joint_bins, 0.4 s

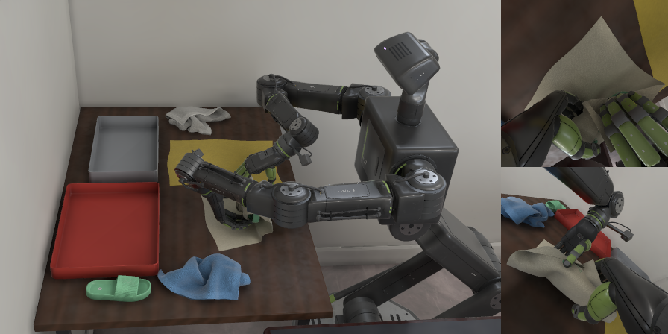R joints 84 31 -85 134 -138 98 -89, 408 -47 865, 15 2 -99, 98 11 15, 53, tips 15 14 124, 21 81 125, 4 82 125, -13 82 121, -27 84 110. L joints 86 3 -90 46 116 -114 48, 424 16 855, -97 0 -24, -24 0 97, 61, tips 16 -3 124, 21 -79 125, 4 -78 126, -13 -71 122, -27 -74 109. Torso joints 287. Base. Camera 640 1390 1935, -12 -82 -56, -99 11 6

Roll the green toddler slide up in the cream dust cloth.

128 128 128 128 128 128 128 139 128 131 128 128 126 128 128 126 128 128 126 128 128 126 128 128 128 128 128 128 128 128 123 128 128 128 128 128 128 128 128 128 128 127 128 128 128 128 128 128 128 128
